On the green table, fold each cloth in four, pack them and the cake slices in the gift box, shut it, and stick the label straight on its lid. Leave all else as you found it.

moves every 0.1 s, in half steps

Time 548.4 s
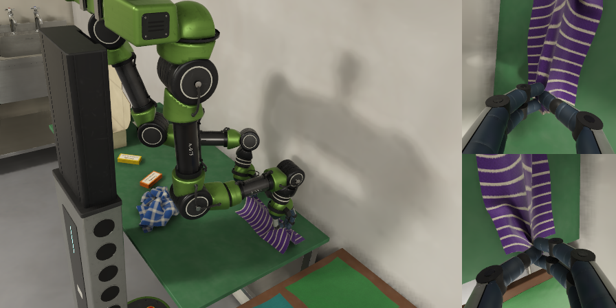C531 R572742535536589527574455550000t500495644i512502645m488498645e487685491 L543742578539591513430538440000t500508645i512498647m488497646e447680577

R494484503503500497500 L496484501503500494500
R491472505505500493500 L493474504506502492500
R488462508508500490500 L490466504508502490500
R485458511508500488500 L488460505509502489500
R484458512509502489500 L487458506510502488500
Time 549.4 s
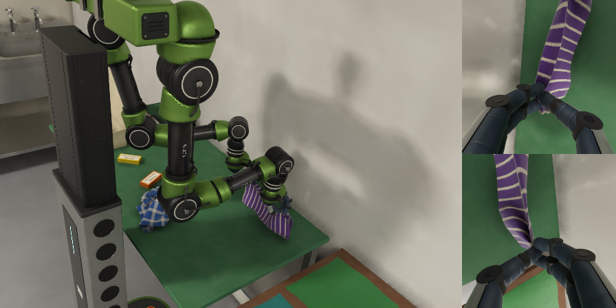C531 R567728539546582533570443543000t500495644i512502645m488498645e479685486 L539728582552582523434556450000t500508645i512498647m488497646e437683576

R470474511510510499500 L484474520514510495500
R467478511511514503500 L488480522516514499500
R466484510513518505500 L492484524517516504500
R464488511512520508500 L496488525520518507500
R461490511514520509500 L499488528519520509500
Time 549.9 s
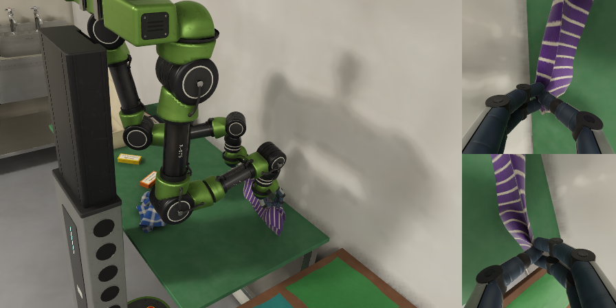C531 R560724542548581535576442530000t500495643i512502645m488498645e474685483 L538724587554580527429560464000t500508645i512498647m488496646e435683576

R457490509514520509500 L503490530519520509500
R456490508515522508500 L506490530518520508500
R456492508515522508500 L509492527518520508500
R456494508514520509500 L507494523518520508500
R459496508512520510500 L511498517517522509500
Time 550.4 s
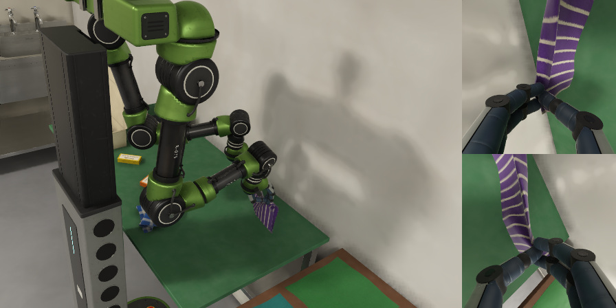C531 R552722543548580535582445513000t500495643i512502645m488498645e469684479 L539723592553580529421559482000t500508645i512498647m488496646e438682577

R463498507511522512500 L512498513514522512500
R466498504509522513500 L517498509512522513500
R467500503508522515500 L515498508511522515500
R467498503508522515500 L517498504509524513500
R467498503509524516500 L517498504509524513500
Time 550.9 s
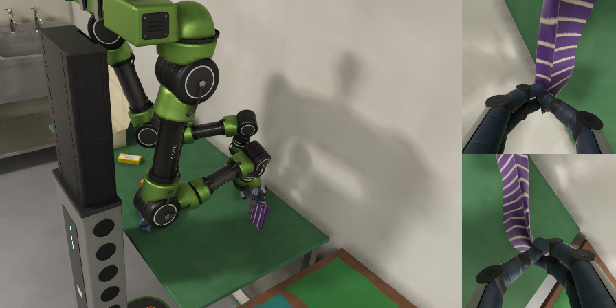C531 R544722545546583532588453494000t500496643i512502645m488498645e465683476 L543723595550582527414551503000t500508645i512498647m488496646e444680577

R467498503509524516500 L518498502509524513500
R469498501508522515500 L517498501509524513500
R470498503508522515500 L518498499509524513500
R470500503508522515500 L518498499509524513500
R471500504508524515500 L517498498509524513500
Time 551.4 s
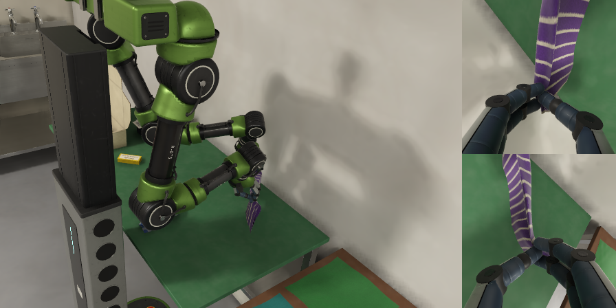C531 R538722545542586530590464476000t500496643i512502645m488498645e463682473 L547722595546585524412542521000t500508645i512498647m488496646e451678577

R473498506508524515500 L517498498508524512500
R474498507506524516500 L517498498506524513500
R474498507504524516500 L519496497506524513500
R476498509504522516500 L520498492504524513500
R476498509504522516500 L522498491504524513500
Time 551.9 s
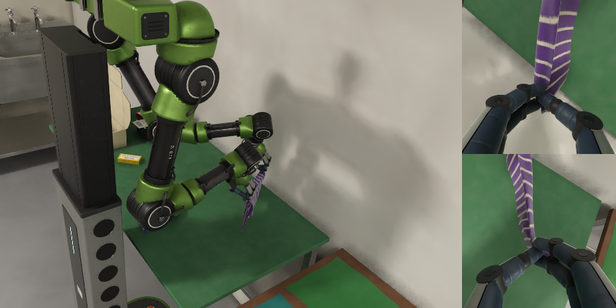C531 R533722547537589526588474461000t500496643i512502645m488498645e462681472 L551722594542588520413533537000t500508645i512498647m488496646e457675576

R477498510504524516500 L522498491504524513500
R477498510504524516500 L520496490505524514500
R477498510504524516500 L519498488505526514500
R478498512504524516500 L519498488505526512500
R481498512502524514500 L516498488504526513500t500486494
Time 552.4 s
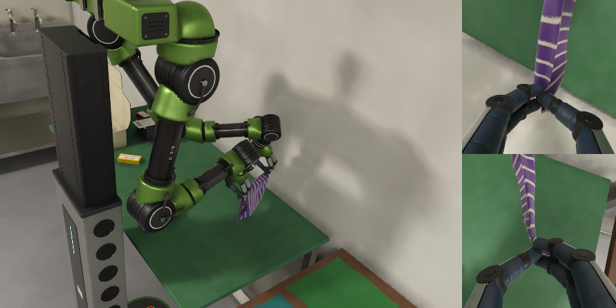C531 R529722549530593522582486444000t500496643i512503645m488498645e462681470 L556722591536592515420522555000t500508645i512499647m488496646e464672575

R481498515502524514500 L516498488502524511500
R481498515499524514500 L515498487501524513500
R481498515499524514500 L515498487501526513500
R482498516499524514500 L515498487501526513500
R482500516499524514500 L516496485499526511500
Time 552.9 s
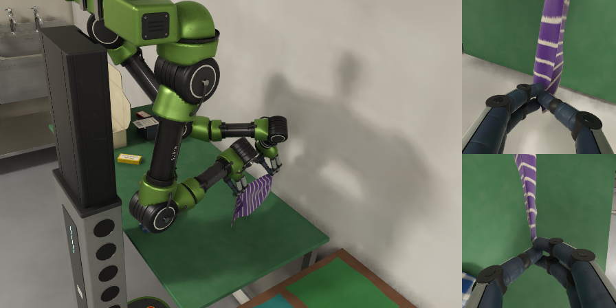C531 R525722552524596517571494430000t500496643i512503645m488498645e464681470 L560722588529595510429514569000t500507645i512498647m488496646e469668574

R482498516499524514500 L513496485499526511500
R482498516499524514500 L513496485499526511500
R487498515499520511500 L509498486501522510500
R490498512500516508500 L506498489501516507500
R493498507500510506500 L503498494
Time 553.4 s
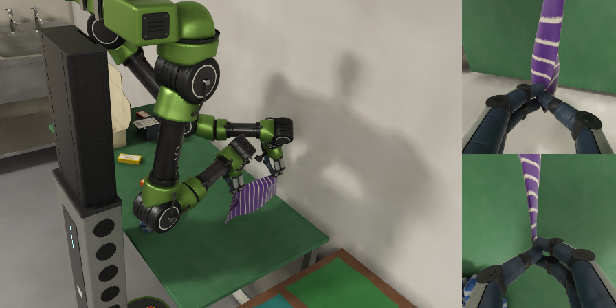C531 R523722555518598513561499421000t500496643i512503645m488498645e466682470 L562722585523597506440509579000t500507645i512498647m488496646e474665573

L500498497499504501500
hold
hold
hold
hold
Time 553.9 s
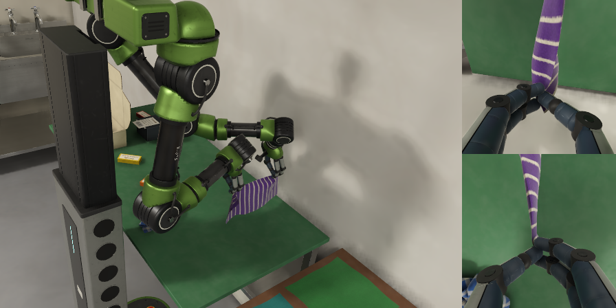C531 R522722555517598512559500419000t500496643i512503645m488498645e466682471 L563722585522597505441510580000t500507645i512498647m488496646e474664573

hold
hold
hold
hold
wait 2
B499500500
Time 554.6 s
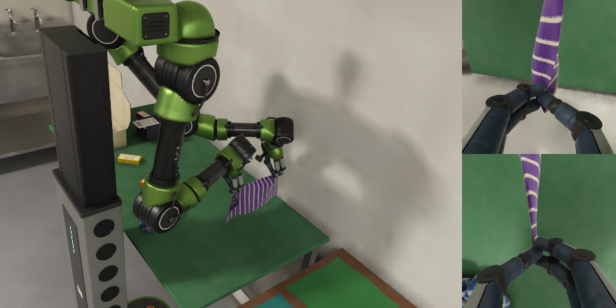C531 R522722555517598512559500419000t500496643i512503645m488498645e466682471 L563722585522597505441510580000t500507645i512498647m488496646e474664573

B493500500
B482499500
L493496498 B470499499
B459498499
B449498499
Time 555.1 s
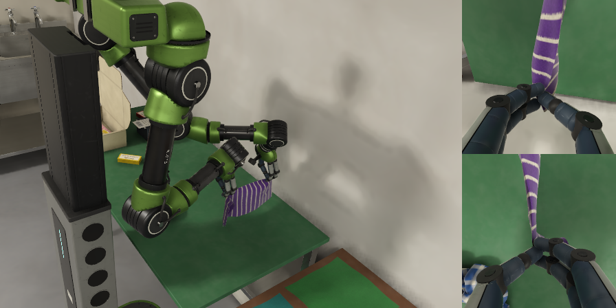C531 R516723550516598512559500419000t500496643i512503645m488498645e456682462 L557723580522597505441510580000t500507645i512498647m488496646e464665565

B442498499
B437498499
B435497499
B436497499
B439497499
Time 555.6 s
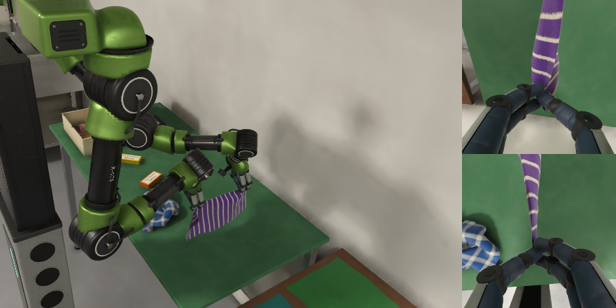C531 R487722526517598512559500419000t500496643i512503645m488498645e431682442 L527722555523597505442510581000t500507645i512498647m488496646e439664544

B443498499
B450498499
B459498500
B469499500
B481499500
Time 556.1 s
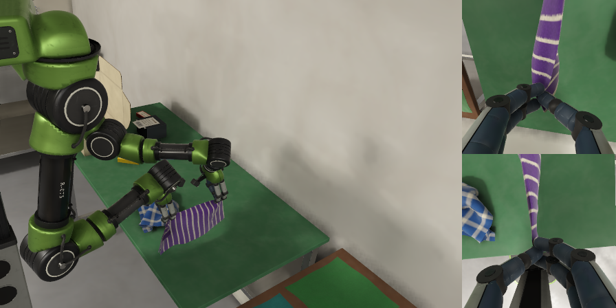C531 R468722510517598513559500419000t500496643i512503645m488498645e411682426 L508722540523597505442510581000t500507645i512498647m488496646e420664528

B493499500
B499494500
B500484500
B500472500
B499462501
